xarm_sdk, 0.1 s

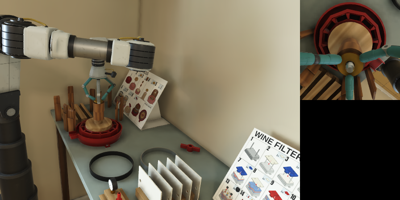R 385 -127 170, 0 0 -100, -99 13 0, 35, tips 0 -22 165, 22 12 167, -22 11 167. Base. Camera -320 -1073 674, 70 61 -37, 67 -74 6
arm.set_servo_cartesian([385.1, -126.8, 170.3, 179.9, 0.2, -97.3])
arm.set_gripper_position(170)
arm.move_thumb(0.0, -22.2, 165.4)
arm.move_index(21.9, 11.8, 167.1)
arm.move_middle(-22.0, 11.5, 167.0)
base.move(0.0, 0.0, 0.0)

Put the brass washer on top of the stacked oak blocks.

arm.set_servo_cartesian([384.9, -126.7, 170.0, 179.8, 0.2, -97.3])
arm.set_gripper_position(98)
arm.move_thumb(0.0, -19.8, 164.4)
arm.move_index(15.1, 9.0, 163.9)
arm.move_middle(-15.0, 8.8, 164.1)
base.move(0.1, -0.1, 0.0)
